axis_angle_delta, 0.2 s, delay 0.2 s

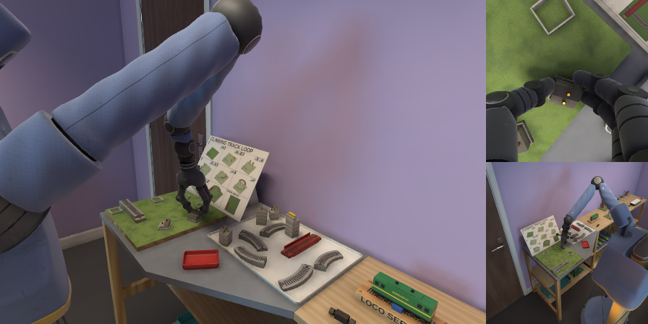R 644 69 57, 17 3 -99, 54 -84 7, 28, tips 0 -28 177, 15 17 176, -15 30 179. Camera 98 -824 566, 63 72 -29, 76 -66 2

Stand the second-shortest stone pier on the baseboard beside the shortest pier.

position: -1.2 -0.1 1.8; rotation: 0.05 -0.51 -0.86 1.2; gripper: 4.5; thumb: 0.0 -0.9 0.0; index: 0.0 1.5 0.1; middle: 0.0 0.7 -0.1
